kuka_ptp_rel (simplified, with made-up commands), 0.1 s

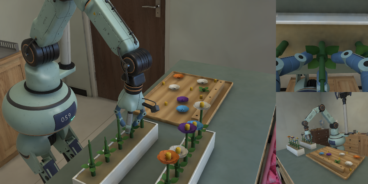R joints 12 29 97 0 57 111, 451 -105 113, -17 0 -98, -53 -85 9, 31, tips 0 -26 146, 21 13 146, -17 10 145. Torso joints 274. Base. Camera 911 -841 699, -43 77 -46, 88 48 -3

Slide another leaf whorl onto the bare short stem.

GRIP(27.1)
SET_index({index_x 0.6, index_y 1.0, index_z 0.6})
